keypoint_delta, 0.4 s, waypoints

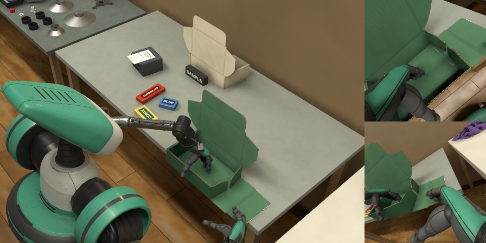R 140 1235 869, -48 33 81, 87 6 49, 96, tips 15 -12 123, 21 105 124, 4 106 125, -13 107 122, -28 103 103. L 61 1248 1075, -20 94 -28, -82 -32 -48, 96, tips 15 12 123, 21 -105 124, 4 -107 125, -13 -107 121, -28 -104 102. Base. Camera 2066, 1 68 73, 100 -1 0

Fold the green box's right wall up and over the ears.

R475539454519479533523466508t500500500i500500500m501499500r500500500l500502498 L502510503494494496492501493t499500500i500500500m500489499r500500500l500500500 B500500500
